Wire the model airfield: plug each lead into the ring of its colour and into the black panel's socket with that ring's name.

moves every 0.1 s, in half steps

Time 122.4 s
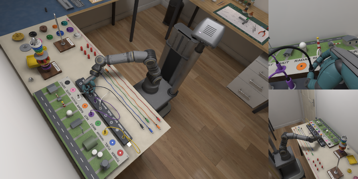C557 R464733386525558422405500469002t515528590i516549592m506538554e554700442

hold
hold
hold
hold
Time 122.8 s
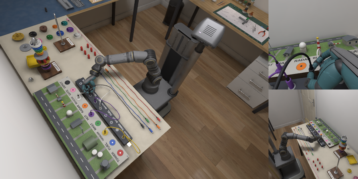C557 R464733386525558422405500469002t515528590i516549592m506538554e554700442

hold
hold
hold
hold
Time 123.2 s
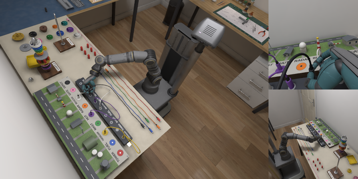C557 R464733386525558422405500469002t515528590i516549592m506538554e554700442

hold
R500504500505500504500
R498508501510500508500
R498512501511500509500
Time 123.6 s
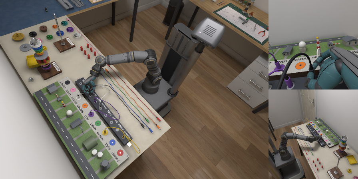C557 R464734386523561424405498469002t515528590i516549592m506538554e554700442

R497514499
R499514498
R499512498501500502500
R499508498
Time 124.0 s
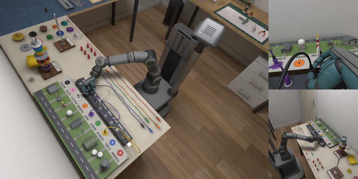C557 R463736386522563426405497469002t515528590i516549592m506538554e554700442

R497506499
R497506499
R498506501
R501506502t501506498i501495497m500500499
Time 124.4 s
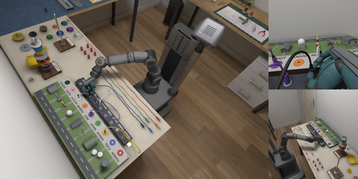C557 R463737386522563426405496469002t515528590i516548592m506538554e554700442

R502506503i501494497
R503506501t500507497i501493497
R502506499t500508496i501492496
R501506497t500509496
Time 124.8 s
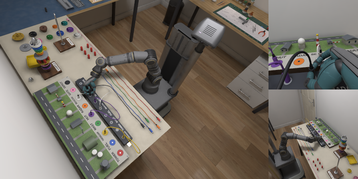C557 R464737386522563426405496469002t515528590i516548591m506538553e554700442

R498506497
hold
hold
hold
hold
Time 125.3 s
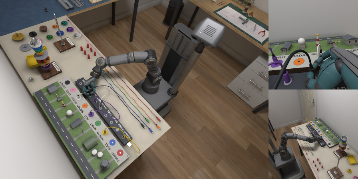C557 R464737386522563426405496469002t515528590i515548591m506538553e554700442

R502508499t501515492i503486492
R504510499t503522486i505480485
R503512501t503524484i505479483
R499512503
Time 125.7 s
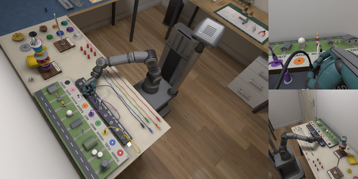C557 R464738386521563426405496469002t515529590i516549591m506538553e555700442

R497514499
R495514496i505478483
R498516494
R502512496
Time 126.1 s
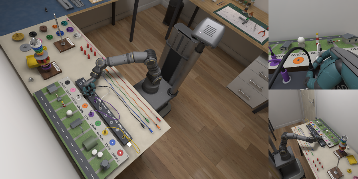C557 R463739386521563426405496469001t517529591i516548591m506538553e554700442

R506512498
R507512500
R506512501
R503514501
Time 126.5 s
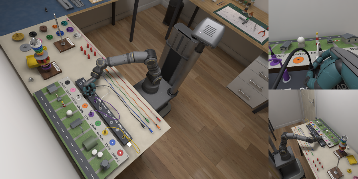C557 R464739386521563425405496470001t517529591i516549591m506538553e554700442

R502514499
R502516496
hold
hold
R503506498
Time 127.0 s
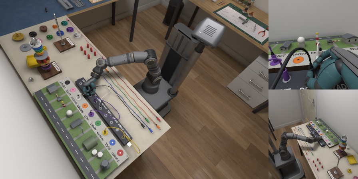C557 R464739386521563425405496469001t517529591i516549591m506538553e554700442

R503498498t500518489i503483489m500500502
R503496498t499505497i501496497m500499506
R502494499t498495499i499506500m500499507
R501492504t497493500i498507500
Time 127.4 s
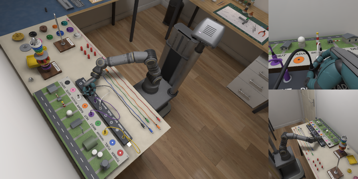C557 R464739386522563426405497469004t516528590i515552591m506536559e555700442

R495488513t498492500i498508500m499500504
R491480526t499496500i499504500
R488470532t500499500i500501500
R495452535t500501500m500500501
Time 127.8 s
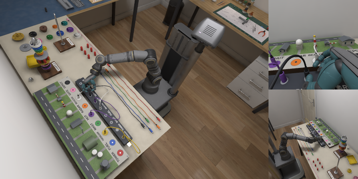C557 R463735391522563426405497469012t514522590i514557591m505536562e554700443

R502432532502498499500i500499500
R511408531
R520396530503496501500
R545402513503494501500t500503499i500497499m500500499
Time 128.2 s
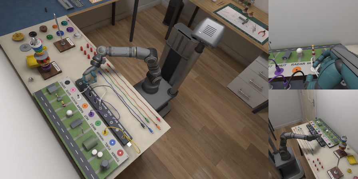C557 R465719396523564427405497468011t514523590i514556591m505536562e556699445

R573420490504492502500t500501500i500499500m500501500
R597450461506490501500t500502499i500497499m500500499
R607476445506488501500t500499501i500501501m500500501
R611494435507488503500i500500501
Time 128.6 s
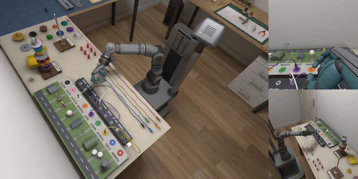C557 R482711389527567430407497462008t514524590i515555591m505536562e567696449

R611498432507488503500
R610500431507488503500
R610500431506488501500t500501499i500499499
R610500434506488501500t500501500i500499500
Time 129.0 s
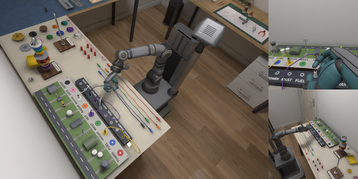C557 R499711379529569434410497457009t514524591i515555592m505536563e578695455

R610498434507488500500i500499500e533504531
R611500432508486502500e527504525
R608504432507486503500
R607518433507488503500
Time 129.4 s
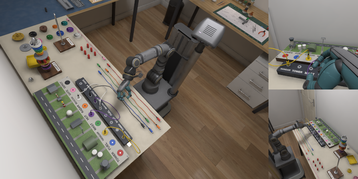C557 R519711367533572440414498450008t514525591i515554592m505536563e583696459

R602534436506488501500
R591558441506490501500
R576580449506490501500
R563594458506492501500
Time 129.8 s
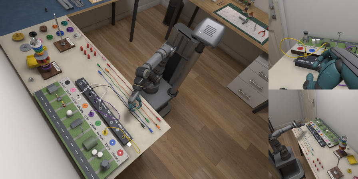C557 R537722355536575445417499444008t514525591i515554592m505536563e586696461

R552598463503492501500
R540588470503494501500
R532574476503494501500
R520546487
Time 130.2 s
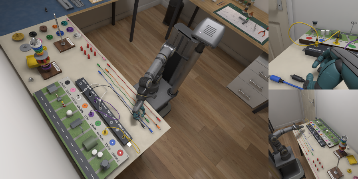C557 R545737350538576448420500440008t514525591i515554592m505536563e585696460

hold
hold
hold
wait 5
R504512488
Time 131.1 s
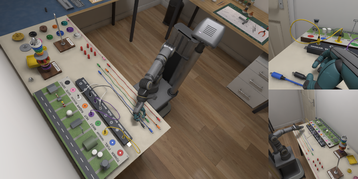C557 R545739350538577448420500440008t514525591i515554592m505536563e585696459

R512524475
R516534467
R515534468
R510532479
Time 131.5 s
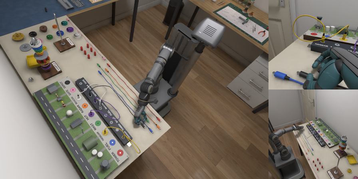C557 R548743345538577449420500440008t514525591i515554592m505536563e583695456

R504528488
R496518491
R489510491
R485502488
